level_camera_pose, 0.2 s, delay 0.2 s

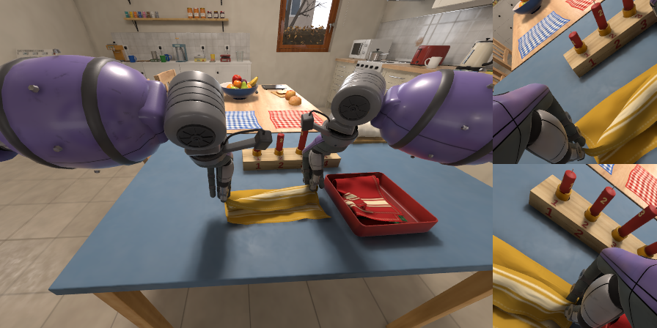R 164 288 319, 2 94 -34, -5 34 94, 0, tips 16 42 123, 21 56 125, 4 55 125, -13 51 122. L -48 273 277, 0 99 -14, 5 -14 -99, 0, tips 12 -37 125, 20 -49 125, 4 -46 124, -13 -47 122. Base. Camera 336, 0 57 82, 100 0 0
R541572330502594466495534594000t500500500i500500500m500500500r500500500 L488568319500599486505486401000t500500500i500500500m500500500r500500500 B500500500

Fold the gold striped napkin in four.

R541572329502593462495538592000t501510497i500492497m500497499 L488569319501599485506485401000t504482494i500510496m500501500
